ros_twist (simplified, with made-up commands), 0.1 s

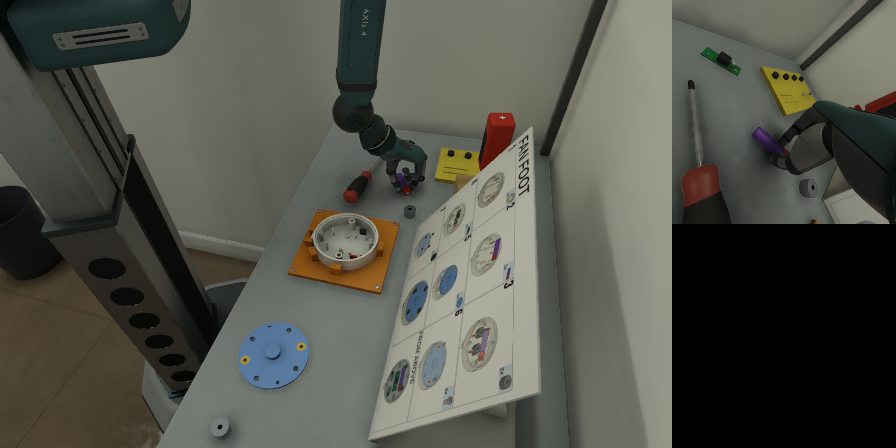R 514 -31 15, 1 -6 -100, 100 -2 1, 3, tips 15 33 124, 16 60 125, 7 44 70. Base. Camera 248 -704 632, 11 69 -71, 98 -21 -5

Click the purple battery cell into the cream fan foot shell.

twist: {linear: {x: 0.000, y: 0.000, z: 0.009}, angular: {x: 0.00, y: 0.00, z: 0.00}}
gripper: {position: 0.000}
thumb: {thumb_x: 0.000, thumb_y: 0.000, thumb_z: 0.000}
index: {index_x: 0.000, index_y: 0.000, index_z: 0.000}
middle: {middle_x: 0.000, middle_y: 0.001, middle_z: -0.012}
cmd_vel: {linear: {x: 0.000, y: 0.000}, angular: {z: 0.00}}
